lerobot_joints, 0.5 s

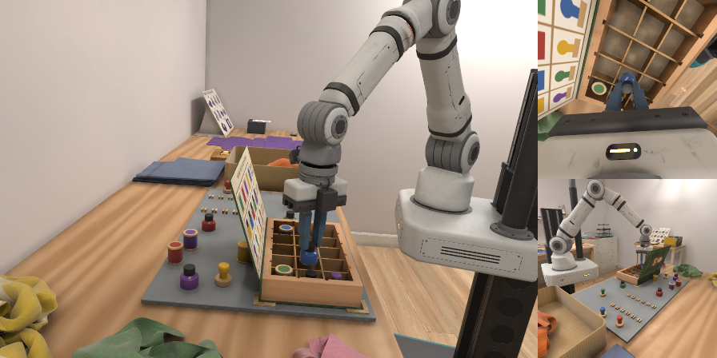R joints -57 33 99 0 48 103, 363 458 93, 0 0 -100, -72 -69 0, 19. Torso joints 452. Camera 286 1101 402, 24 -93 -29, -96 -27 7
{"j1.pos": -56.5, "j2.pos": 33.1, "j3.pos": 99.0, "j4.pos": 0.0, "j5.pos": 48.2, "j6.pos": 102.8, "grip.pos": 17, "t1.pos": 452.0}

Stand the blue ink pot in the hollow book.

{"j1.pos": -56.5, "j2.pos": 36.1, "j3.pos": 100.2, "j4.pos": 0.0, "j5.pos": 44.0, "j6.pos": 102.8, "grip.pos": 0, "t1.pos": 452.0}
